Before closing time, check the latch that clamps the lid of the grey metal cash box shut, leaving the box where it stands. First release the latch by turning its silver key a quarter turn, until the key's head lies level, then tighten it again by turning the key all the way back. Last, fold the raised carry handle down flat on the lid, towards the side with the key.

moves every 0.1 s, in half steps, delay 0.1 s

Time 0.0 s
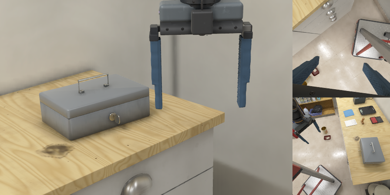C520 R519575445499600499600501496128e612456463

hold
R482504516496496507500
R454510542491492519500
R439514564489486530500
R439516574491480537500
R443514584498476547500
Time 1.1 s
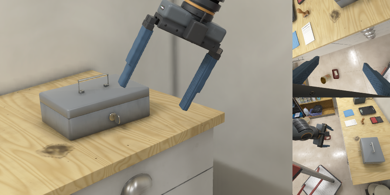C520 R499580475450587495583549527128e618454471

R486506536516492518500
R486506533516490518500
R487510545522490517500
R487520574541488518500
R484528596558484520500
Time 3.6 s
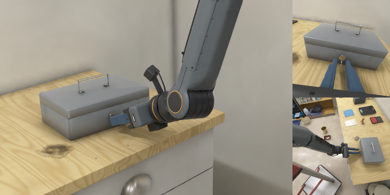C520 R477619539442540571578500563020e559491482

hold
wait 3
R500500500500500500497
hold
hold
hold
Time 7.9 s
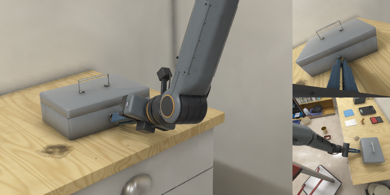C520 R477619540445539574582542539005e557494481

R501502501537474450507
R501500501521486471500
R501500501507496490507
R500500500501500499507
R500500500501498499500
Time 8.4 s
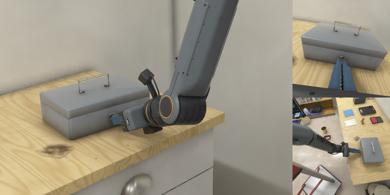C520 R477619540446539575580498560003e556494480

hold
hold
hold
hold
R500500500500500500517
hold
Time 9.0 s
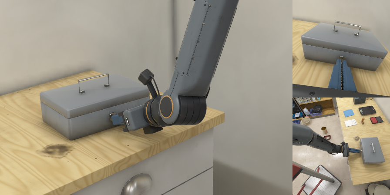C520 R477619540446539574580497560003e556494480

hold
hold
R501486499497494497500
R504464496494486495500
R504446496491482492500
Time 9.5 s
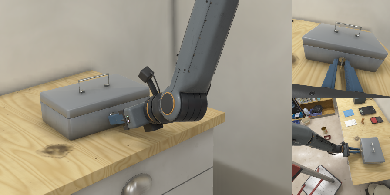C520 R477617539444541572578497562020e557493481

R499442499490478491500
R493442507488474489500
R488444516487472488500
R480442522487470488500
R472444531487470485500
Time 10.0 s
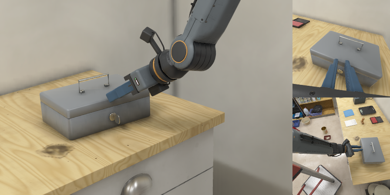C520 R475602541434553553561498579020e575476486

R467452540488474484500
R463464544488478484500
R461474549486484482500
R460486559488492481500
R456494560489500482500
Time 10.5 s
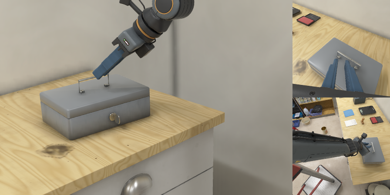C520 R465591553435568533544500590020e583472495

R456504560491506483500
R464508554495510488500
R482506532
R496502507500502500500
hold
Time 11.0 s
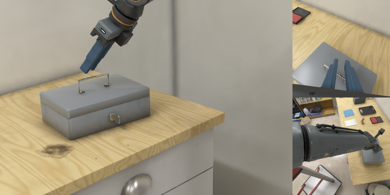C520 R457592565444577531548500588020e576481502

hold
R499512501
R500526500
R508524488
R517514475
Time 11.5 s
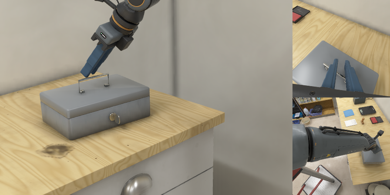C520 R457596565444577531548500588020e575482502

R521510471
R520514475
R517516478
R513520482
R508520488
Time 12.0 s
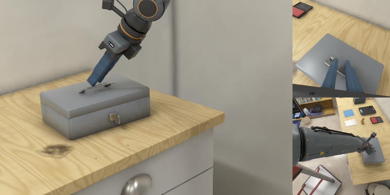C520 R462600558443576531548500588020e576479500

R507516493
R504510496
hold
hold
R507474495500500500540
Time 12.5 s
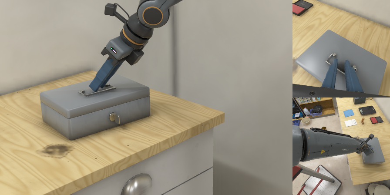C520 R463602557443576531548500588020e576480500

R517446491500500500540
R533424481500500500540
R544420475499500499540
R552420472499500499540
R548432474500500500540
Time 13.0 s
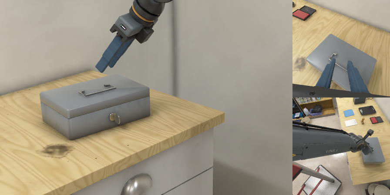C520 R471586553443576531548500588046e586470494

R530460481500500500540
R511488494499500499540
R499502501500500497540
R500500500500500500540
R500500500500500500528
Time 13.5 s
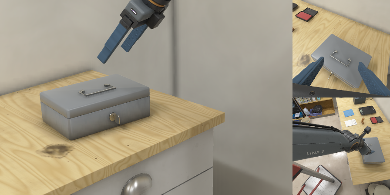C520 R476579550444577531548500588100e595464490

hold
hold
hold
hold
hold
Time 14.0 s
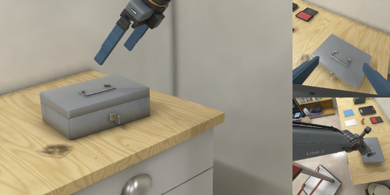C520 R476579550444577531548500588128e595464490

hold
hold
hold
hold
hold
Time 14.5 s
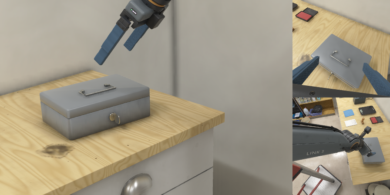C520 R476579550444577531548500588128e595464490

hold
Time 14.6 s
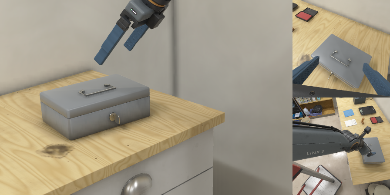C520 R476579550444577531548500588128e595464490

hold
hold
hold
hold
hold
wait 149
done
